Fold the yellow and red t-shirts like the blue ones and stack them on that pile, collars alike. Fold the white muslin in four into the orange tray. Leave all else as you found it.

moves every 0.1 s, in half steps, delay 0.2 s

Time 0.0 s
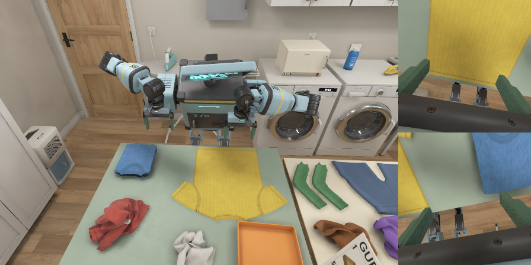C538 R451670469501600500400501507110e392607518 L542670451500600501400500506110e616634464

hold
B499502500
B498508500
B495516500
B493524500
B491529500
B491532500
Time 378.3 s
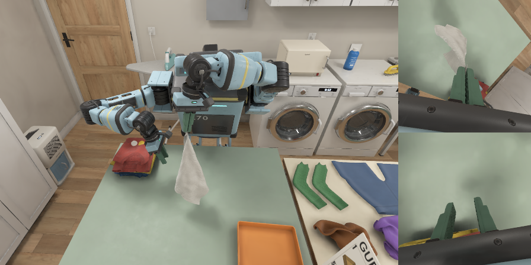C538 R458688435530595494492496400032e374647473 L486622405482598488409478465002e565591439

hold
hold
hold
hold
hold
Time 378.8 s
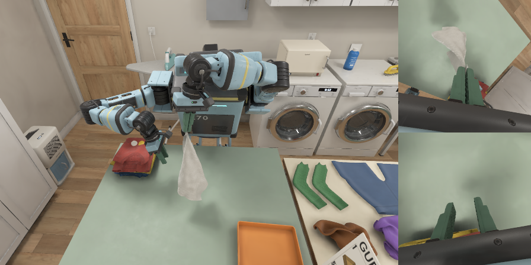C538 R458688435530595494492497400032e374647473 L486622405482598488409478465002e565590439

hold
hold
hold
hold
hold
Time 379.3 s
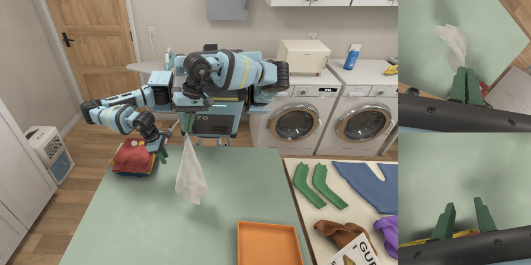C538 R458688435530595494492497400032e374647473 L486622405482598488409478465002e565590439

hold
hold
hold
hold
hold
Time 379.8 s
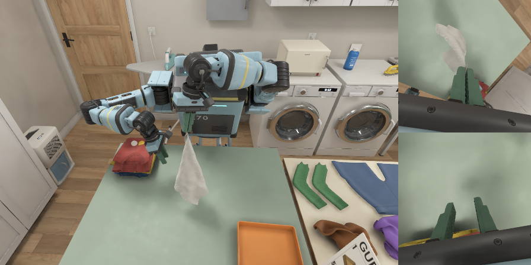C538 R458688435530595494492497400032e374647473 L486622405482597488409478465002e565590439

hold
hold
hold
hold
hold
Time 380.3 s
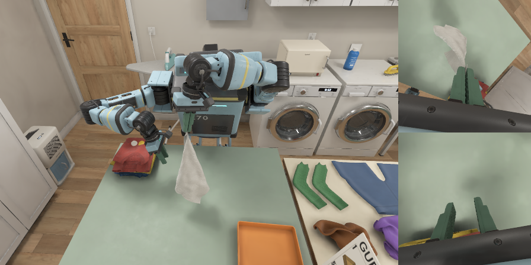C538 R458688435530595494492497400032e374647473 L486622405482597488409478465002e565590439

hold
hold
hold
hold
hold
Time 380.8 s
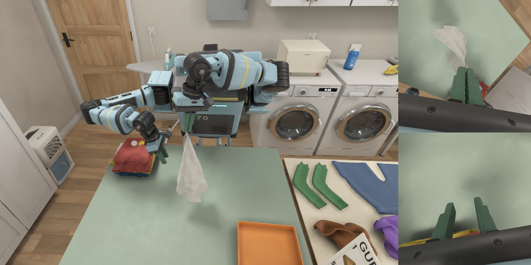C538 R458688435530595494492497400032e374647473 L486622405482598488409478465002e565590439

hold
hold
hold
hold
hold
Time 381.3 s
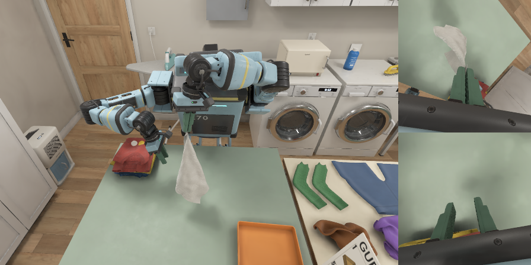C538 R458688435530595494492497400032e374647473 L486622405482598488409478465002e565590439

hold
hold
hold
hold
R508502506 L523526500500500503500
R513502513500500503500 L546554500499500504500
